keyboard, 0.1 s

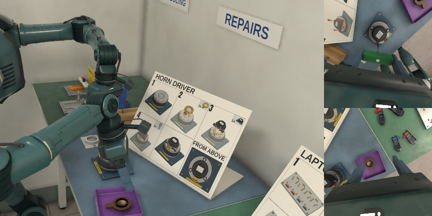R -38 559 768, 35 94 -1, 10 -4 -99, 80. L -139 530 1036, 0 100 0, -61 0 -79, 75. Base. Camera 707, 4 42 91, 100 -9 0

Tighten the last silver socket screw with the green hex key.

L> d1 r2 w1 e2 x10
